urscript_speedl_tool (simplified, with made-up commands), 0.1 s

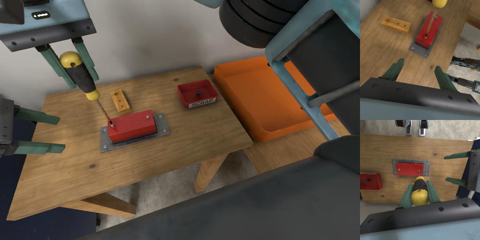R -190 179 234, 0 100 -3, -83 -2 -55, 31. L -291 292 174, 48 82 30, 54 0 -84, 80. Base. Camera 399, 0 81 59, 100 0 0

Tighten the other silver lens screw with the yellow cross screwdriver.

right: speedl(in_tool([0.011, -0.005, 0.005, -0.06, -0.01, 1.63]), a=5)
right: rq_move(255)
left: speedl(in_tool([0.000, 0.000, 0.000, 0.00, 0.00, 0.00]), a=5)
left: rq_move(70)
set_base([0.000, 0.000, 0.00])
